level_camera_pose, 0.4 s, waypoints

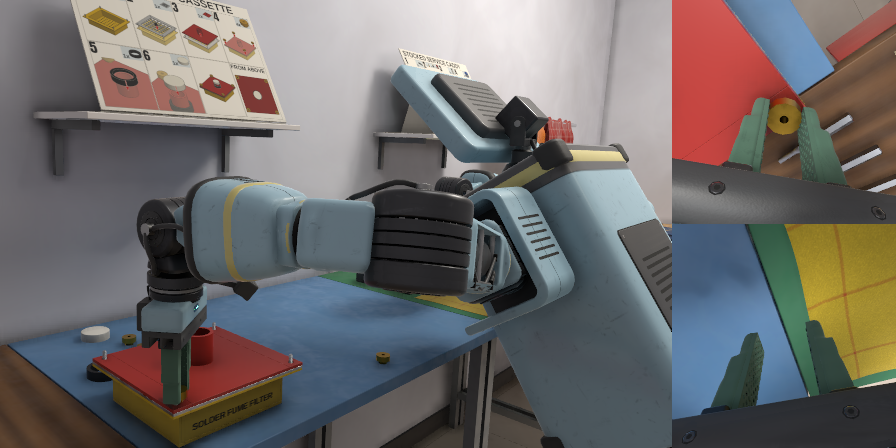R 294 320 1350, 1 100 0, 73 -1 68, 35. L -190 318 662, -1 100 1, -3 1 -100, 25. Base. Camera 410, 1 15 99, 100 -4 0
R573580587501600500573499568035 L453579416499600501497501400025 B500500500

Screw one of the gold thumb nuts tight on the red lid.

L453579416499600501497501400039
